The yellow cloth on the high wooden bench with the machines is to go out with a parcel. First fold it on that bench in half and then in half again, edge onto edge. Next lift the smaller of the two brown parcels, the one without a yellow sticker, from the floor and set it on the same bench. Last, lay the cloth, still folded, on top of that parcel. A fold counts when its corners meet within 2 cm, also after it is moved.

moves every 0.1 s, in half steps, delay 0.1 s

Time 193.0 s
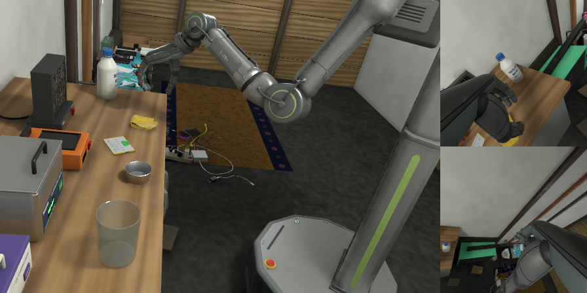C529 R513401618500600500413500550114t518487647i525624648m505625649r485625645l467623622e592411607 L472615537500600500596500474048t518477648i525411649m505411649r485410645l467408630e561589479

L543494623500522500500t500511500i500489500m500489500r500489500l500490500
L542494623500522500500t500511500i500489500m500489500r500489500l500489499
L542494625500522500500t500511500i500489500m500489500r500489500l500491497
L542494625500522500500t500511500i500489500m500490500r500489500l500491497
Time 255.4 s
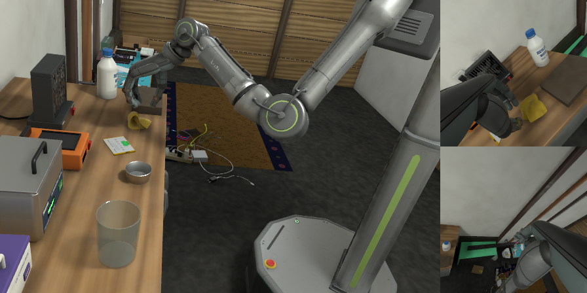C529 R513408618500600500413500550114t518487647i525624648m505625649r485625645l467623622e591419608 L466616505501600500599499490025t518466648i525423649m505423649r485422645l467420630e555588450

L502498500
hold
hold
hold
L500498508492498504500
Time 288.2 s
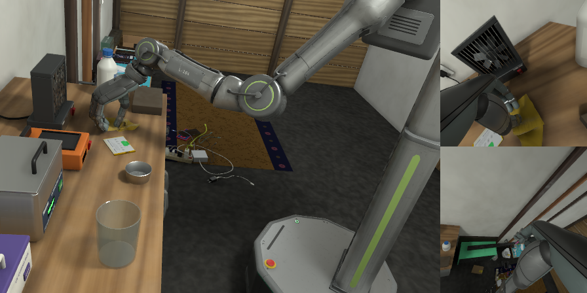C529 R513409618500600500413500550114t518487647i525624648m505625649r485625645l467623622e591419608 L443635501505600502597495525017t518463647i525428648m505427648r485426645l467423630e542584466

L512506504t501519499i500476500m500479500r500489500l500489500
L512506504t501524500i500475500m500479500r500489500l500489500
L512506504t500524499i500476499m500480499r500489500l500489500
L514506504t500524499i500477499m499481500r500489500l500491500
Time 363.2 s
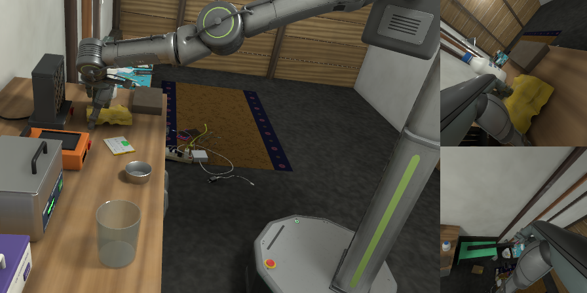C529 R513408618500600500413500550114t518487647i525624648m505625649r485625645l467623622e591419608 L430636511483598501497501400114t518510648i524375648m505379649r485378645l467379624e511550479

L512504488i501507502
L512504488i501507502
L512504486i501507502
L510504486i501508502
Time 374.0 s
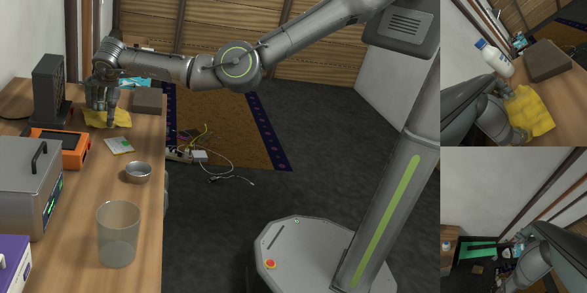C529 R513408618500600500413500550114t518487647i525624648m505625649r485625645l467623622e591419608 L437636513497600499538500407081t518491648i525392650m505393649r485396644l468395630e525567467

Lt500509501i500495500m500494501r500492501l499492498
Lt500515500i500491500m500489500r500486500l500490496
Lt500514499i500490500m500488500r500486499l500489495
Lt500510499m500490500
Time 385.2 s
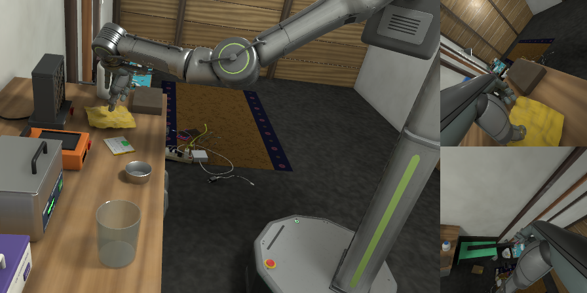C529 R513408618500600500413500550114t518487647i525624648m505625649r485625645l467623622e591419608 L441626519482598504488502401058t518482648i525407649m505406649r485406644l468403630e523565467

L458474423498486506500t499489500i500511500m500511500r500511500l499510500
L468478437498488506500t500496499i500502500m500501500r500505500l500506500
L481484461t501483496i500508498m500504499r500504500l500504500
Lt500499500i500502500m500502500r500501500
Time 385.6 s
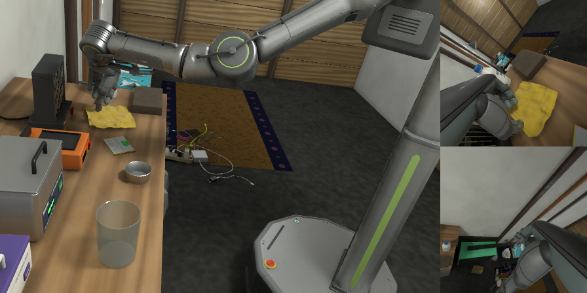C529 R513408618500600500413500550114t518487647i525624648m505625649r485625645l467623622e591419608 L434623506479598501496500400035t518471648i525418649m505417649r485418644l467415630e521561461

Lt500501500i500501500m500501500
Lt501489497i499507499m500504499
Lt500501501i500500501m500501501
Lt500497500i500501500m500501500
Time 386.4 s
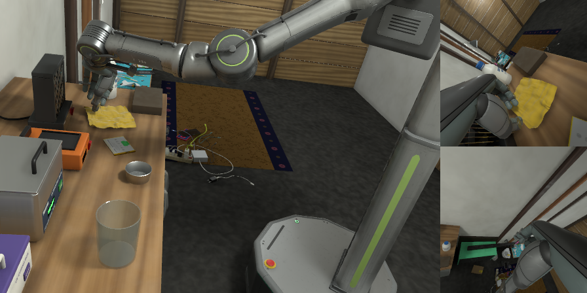C529 R513408618500600500413500550114t518487647i525624648m505625649r485625645l467623622e591419608 L432624504478598500496500400028t518466648i525421649m505420649r486419644l467417630e520560461

L500550512
L502544508
L504528502
L504514500
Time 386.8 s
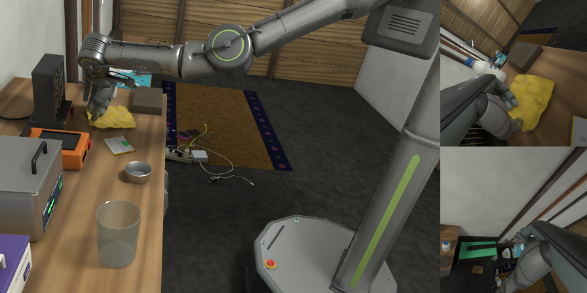C529 R513408618500600500413500550114t518487647i525624648m505625649r485625645l467623622e591419608 L431633506477597500494498400029t518468648i525421649m505421649r486419644l467417630e518559468

hold
hold
Li501499500
hold
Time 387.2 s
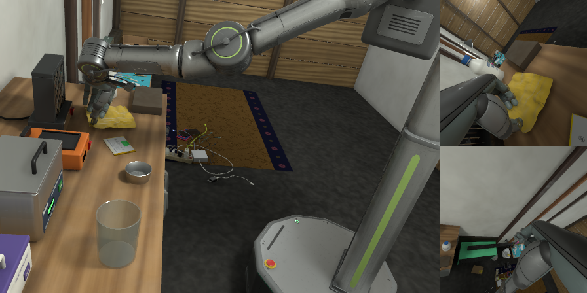C529 R513408618500600500413500550114t518487647i525624648m505625649r485625645l467623622e591419608 L431635506477597500494498400029t518468648i525421649m505421649r486419644l467417630e517558470

hold
L506498500
L506500500
Li500498501
hold
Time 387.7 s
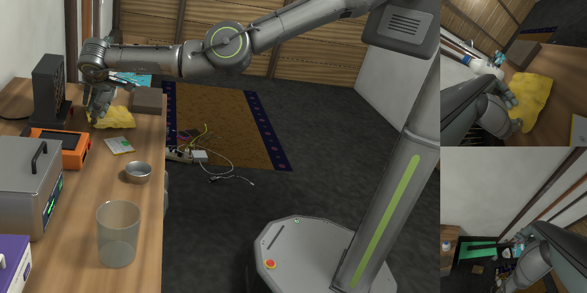C529 R513408618500600500413500550114t518487647i525624648m505625649r485625645l467623622e591419608 L431635506477597500494498400029t518468648i525421649m505421649r486419644l467417630e517558470

hold
hold
L504502498t500504500i500493500m500496500r500497500l500497500
L504502492498502500500t500507500i500489500m500493500r500494500l500494500
L504502488t500510500i500484500m500490500r500491500l500491500
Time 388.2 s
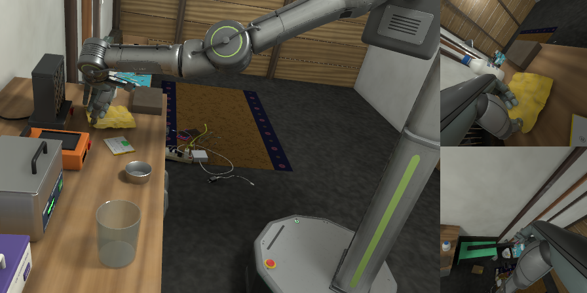C529 R513408618500600500413500550114t518487647i525624648m505625649r485625645l467623622e591419608 L431635506477597500494498400030t518469648i525421649m505420649r485419644l467416630e517558470

L504500488t500510500i500480500m500490500r500490500l500490500
L504500490500500500500i500482500
L504500490i500486500
L504502488502500500500
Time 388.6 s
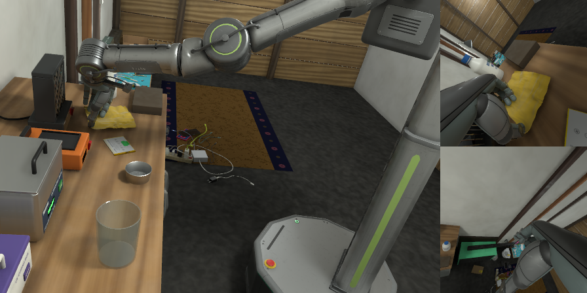C529 R513408618500600500413500550114t518487647i525624648m505625649r485625645l467623622e591419608 L431635504477597500493498400056t518480648i525404648m505408649r485407644l467405630e516556470

L506500488i501496501
L506500490i501498501
L506500490500498500500t500498500i501498501m500501500r500501500
L504502492t501493499i501504500m500502499r500503500l500503500
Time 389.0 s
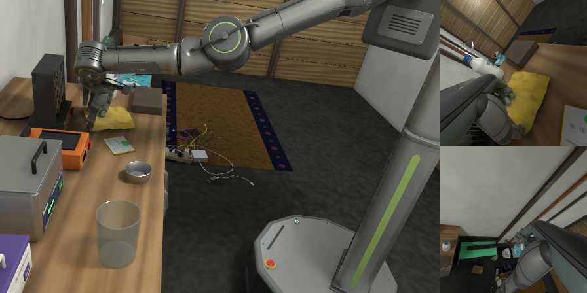C529 R513408618500600500413500550114t518487647i525624648m505625649r485625645l467623622e591419608 L431635503478597501493500400061t518481648i524398649m505407649r485406644l467404630e516556469

L506502494500500500500t501486499i500509500m500504499
Lt501481497i500514500m500505499
Lt501486498i500513500l500501500
R506502500 Lt499514502i501507500m500496501r500497500l500497500
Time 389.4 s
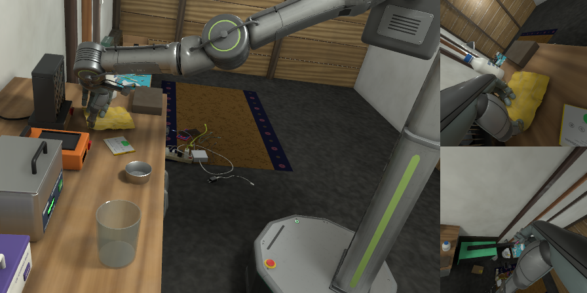C529 R513408618500600500413500550114t518487647i525624648m505625649r485625645l467623622e591419608 L431635502478597503493501400044t519468647i524402649m505411648r485409644l467407630e515555470

Li501504500
Lt499516502i501504500
hold
Li501505500
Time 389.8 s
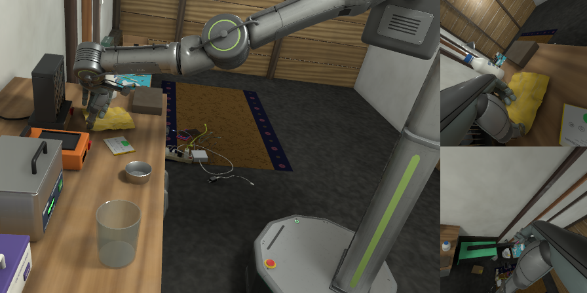C529 R513408618500600500413500550114t518487647i525624648m505625649r485625645l467623622e591419608 L430635502478597503493501400056t518480648i525405649m505407649r485406644l467404630e515555470

Li501506500
L506496496
L506488496
L506468496
L506442500
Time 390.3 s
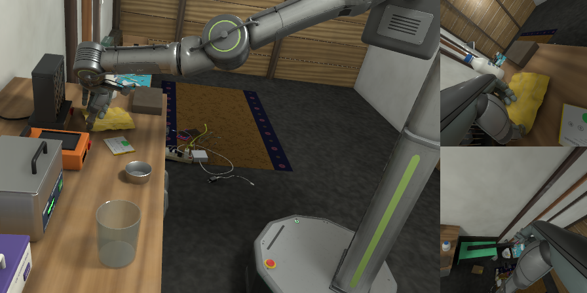C529 R513408618500600500413500550114t518487647i525624648m505625649r485625645l467623622e591419608 L431635502478598502493501400055t518481648i526409649m505407649r485406644l467404630e515555469

L506440500i499498500
R510500500 Li499497500
L506482500
Li500498500
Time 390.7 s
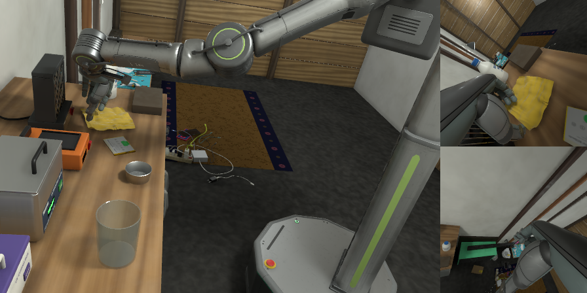C529 R513408618500600500413500550114t518487647i525624648m505625649r485625645l467623622e591419608 L431627501478597501493500400055t518481648i525409649m505407649r485406644l467404630e518557463

hold
hold
R508500500 L504490500500492498500t500499500i500501500m500501500r500501500l500501500
R510500500 L504482502502484494500
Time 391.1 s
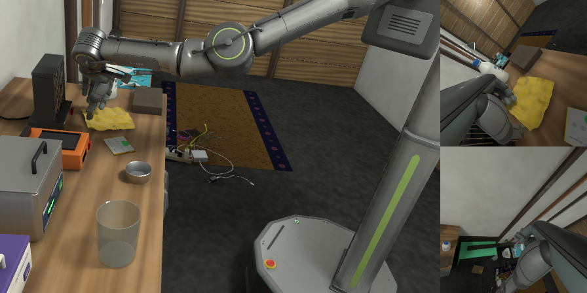C529 R513409618500600500413500550114t518487647i525624648m505625649r485625645l467623622e591419608 L431627502478597501493500400056t518481648i525407649m505407649r485406644l467404630e518557463

L502474504502476490500l500501500
L502470504502470488500
L502468506502466486500
L502468504502464486500
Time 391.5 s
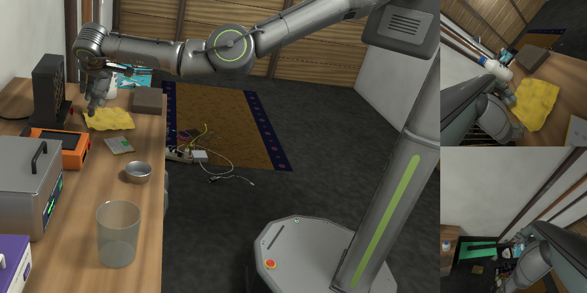C529 R513408618500600500413500550114t518487647i525624648m505625649r485625645l467623622e591419608 L431624502482598500505501400055t518481648i525408649m505408649r485407644l467405630e519558462

L500466506504464486500
L500466504504464486500
L500466504502466486500
L502468502502468486500
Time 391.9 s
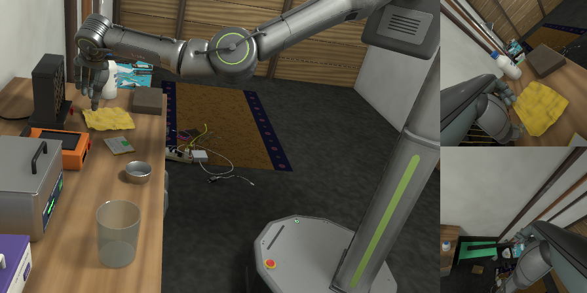C529 R513408618500600500413500550114t518487647i525624648m505625649r485625645l467623622e591419608 L430619503491600499526502403055t518481648i525408649m505408649r485407644l467405630e520559459

L502472502502472488500
L502478502502478492500
L502484502502486496500
L502490502500494498500
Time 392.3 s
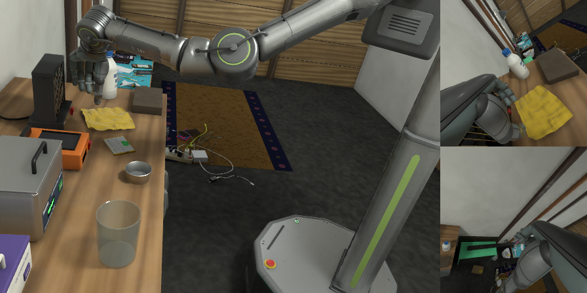C529 R513408618500600500413500550114t518487647i525624648m505625649r485625645l467623622e591419608 L430614503499600500542500409055t518481648i525408649m505408649r485407644l467405630e520559457

hold
L504496502
hold
hold
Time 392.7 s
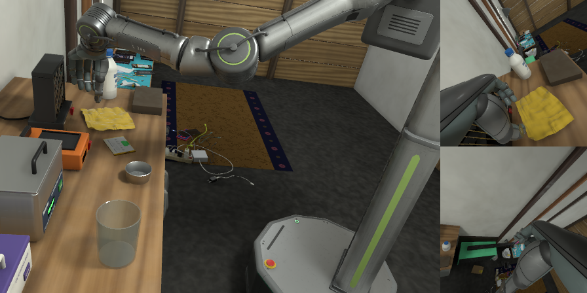C529 R513408618500600500413500550114t518487647i525624648m505625649r485625645l467623622e591419608 L430614503500600500545500411055t518481648i525408649m505408649r485407644l467405630e520558457

hold
L504504500500508504500t500498500i500502500m500502500r500501500
L506512498498516506500t500495500i500505500m500506500r500505500l500504500
L508522496498526510500t500491500i500508500m500509500r500508500l500507500
L508526496496532514500t500490500i500505500m500505500r500510500l500510500
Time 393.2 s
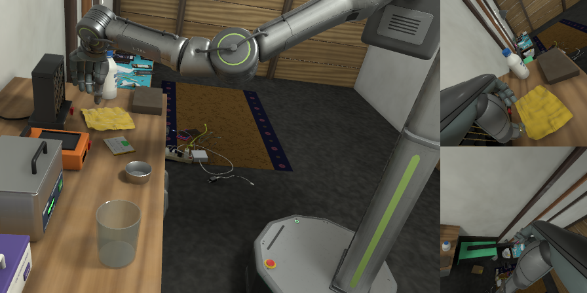C529 R513408618500600500413500550114t518487647i525624648m505625649r485625645l467623622e591419608 L431615503498600499540500408048t518478648i525412649m505412649r485410644l467407630e520559457

L508530494496536516500t500495500i500505500m500505500r500505500l500504500
L508532494496538516500t500496500i500505500m500504500r500504500l500504500
L510532492496538516500t500492498i500505499m500503499l500503500
L510534492496538516500t500499500i500501500m500501500r500501500l500501500
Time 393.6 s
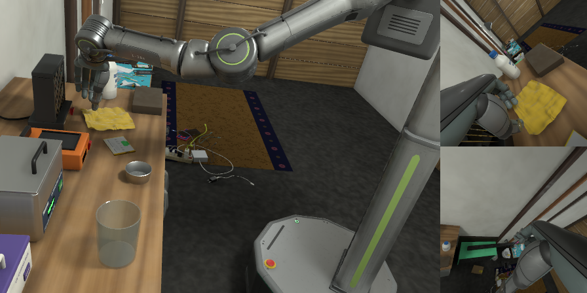C529 R513408618500600500413500550114t518487647i525624648m505625649r485625645l467623622e591419608 L431621502489599498519500402033t518470648i525419649m505419649r486418644l467415630e520559459

L510542494496536516500t500501500i500501500m500501500r500501500l500502500
L508550496498532514500
L508554498498524510500t500501500
L506548498498516508500
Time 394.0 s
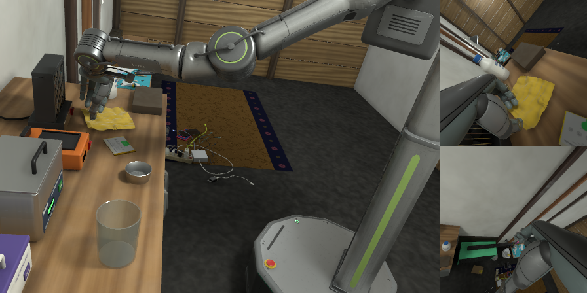C529 R513408618500600500413500550114t518487647i525624648m505625649r485625645l467623622e591419608 L432629501480598500499499400030t518469648i525421649m505420649r486419644l468417630e519559462

L506532498
hold
hold
hold
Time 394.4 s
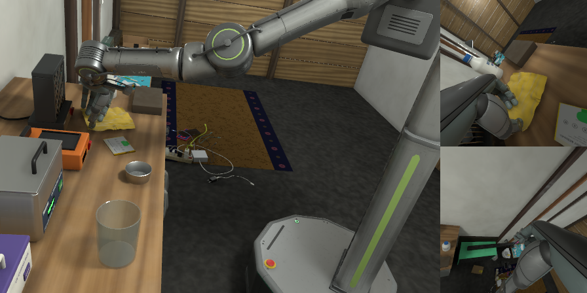C529 R513408618500600500413500550114t518487647i525624648m505625649r485625645l467623622e591419608 L431635501477597500493498400030t518469648i525421649m505420649r486419644l468417630e518558466

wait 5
L506496502
hold
hold
L504496500i500499500
L504500500
hold
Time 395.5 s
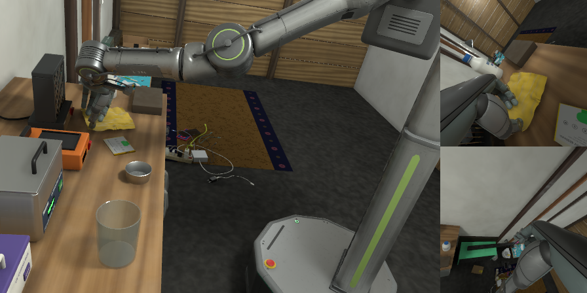C529 R513408618500600500413500550114t518487647i525624648m505625649r485625645l467623622e591419608 L432635501477597500494498400030t518469648i525421649m505420649r486419644l468417630e518558466

L504502502
Li501499501
hold
hold
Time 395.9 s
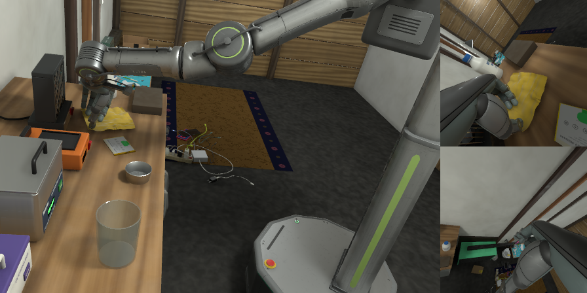C529 R513408618500600500413500550114t518487647i525624648m505625649r485625645l467623622e591419608 L431635501477597500494499400030t518469648i525422649m505420649r486419644l468417630e517557467

Li500497501
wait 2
L504502496t500503500i500492501m500497500r500497500l500497500
L504502494500500500500t500507500i500487500m500493500r500493500l500493500
L504504492t500510500i500482500m500490500r500490500l500490500
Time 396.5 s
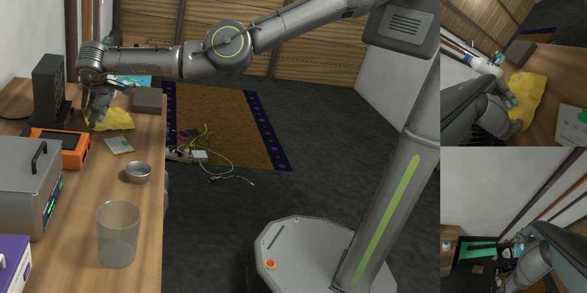C529 R513408618500600500413500550114t518487647i525624648m505625649r485625645l467623622e591419608 L431635501477597500494499400033t518470648i525420649m505418649r486418644l468415630e517557467

L504502494502500500500t500510500i500479500m500490500r500490500l500490500
L504502496504500500500t500507500i500481500m500493500
L506502496i500486500
L506502496504500500500
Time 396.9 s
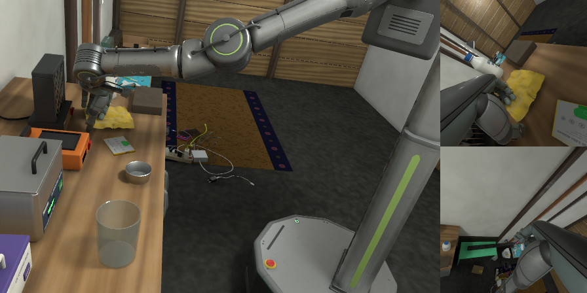C529 R513408618500600500413500550114t518487647i525624648m505625649r485625645l467623622e591419608 L431635499478597502493501400059t518481648i525401649m505407649r485407644l468404630e516556467

L506502494i501500500
L506502494504500500500i500509501
L506502496504500500500i500510501
Lt500502500
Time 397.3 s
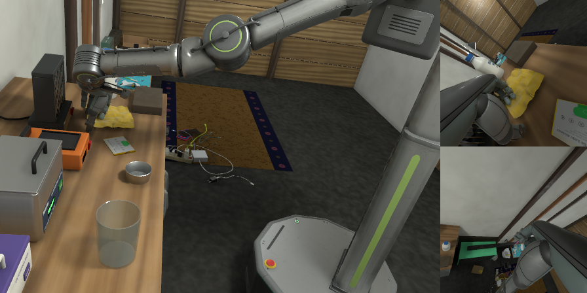C529 R513408618500600500413500550114t518487647i525624648m505625649r485625645l467623622e591419608 L431635499478597504493502400058t518480648i525402649m505407649r485407644l468404630e515555468

Li500504500
L508502498t500503501
Lt500504501
Lt499504501
hold
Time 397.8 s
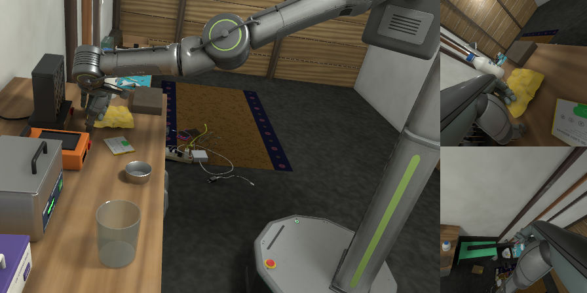C529 R513408618500600500413500550114t518487647i525624648m505625649r485625645l467623622e591419608 L431635499478597504494503400055t518480648i525407649m505407649r485407644l468404630e515554468

Lt499505501
hold
L508502498t499506501
L508496498t499506500
L508486498t499506500
L508462496t500505500
L508438498t500501500
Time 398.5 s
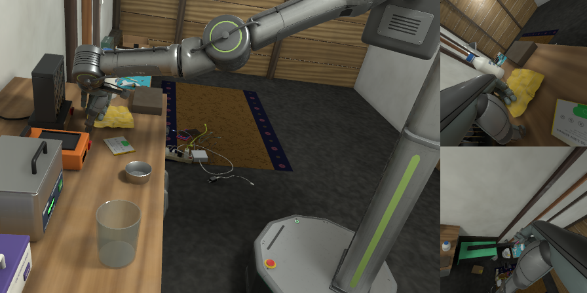C529 R513409618500600500413500550114t518487647i525624648m505625649r485625645l467623622e591419608 L431635499478597504493503400059t517484648i525407649m505407649r485407644l468404630e516555467

L508442500502500500500t501497500
hold
hold
hold
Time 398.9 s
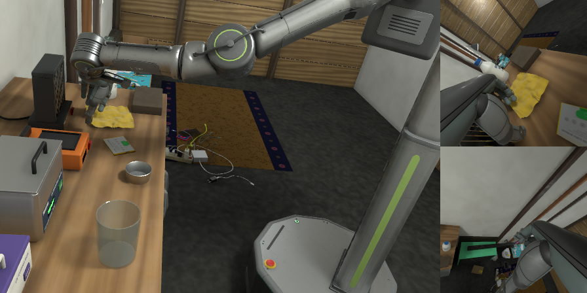C529 R513408618500600500413500550114t518487647i525624648m505625649r485625645l467623622e591419608 L431627498478597505494504400059t518483648i525407649m505407649r485407644l468404630e518557460

hold
L504496500
L504490502500496498500i500501500r500502500l500502500
L504482506500490494500t500493499i500504500m500502500
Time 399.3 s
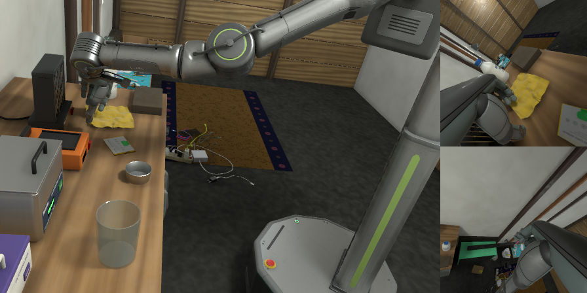C529 R513409618500600500413500550114t518487647i525624648m505625649r485625645l467623622e591419608 L431627499478597505494504400058t518483648i525407649m505407649r485407644l468404630e518557461

L502474512500480490500t500498500i500502500r500501500l500499500
L499466518500472486500t500496500i500503500r500501500l500501500
L499462520498466484500t500501500i500499500m500501500
L499458522501464482500
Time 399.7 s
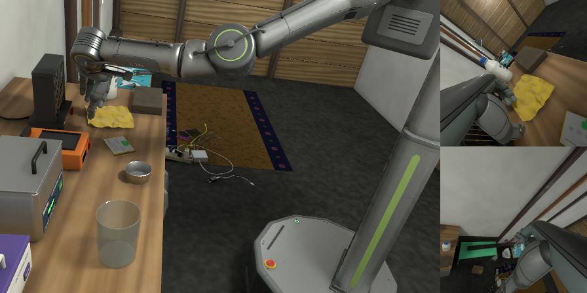C529 R513408618500600500413500550114t518487647i525624648m505625649r485625645l467623622e591419608 L431624500483598504503504400052t518479648i525410649m505408649r486408644l468405630e519557460

L499458520501464482500t500501500i500499500
L499458520501464482500
L499462518500468484500
L500468516498472488500
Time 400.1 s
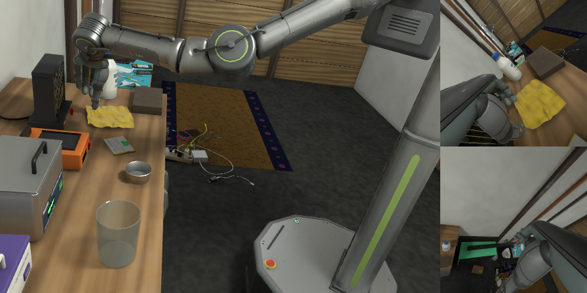C529 R513408618500600500413500550114t518487647i525624648m505625649r485625645l467623622e591419608 L431618503493600501525503403053t518480648i525409649m505409649r486409644l468406630e519558459

L500478512500480492500
L502486508
L504492504500496498500
hold
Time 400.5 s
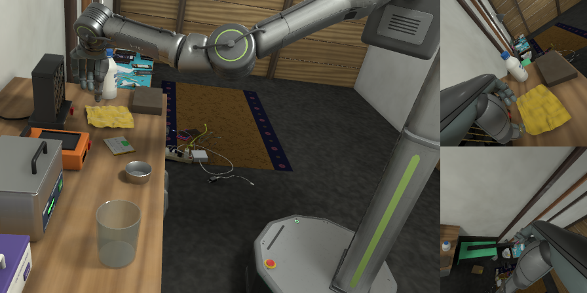C529 R513408618500600500413500550114t518487647i525624648m505625649r485625645l467623622e591419608 L431614505499600500538500407053t518480648i525409649m505409649r486409644l468406630e519557460

hold
hold
L512514510500502500500
L521532523500504500500
L533554537500506500500
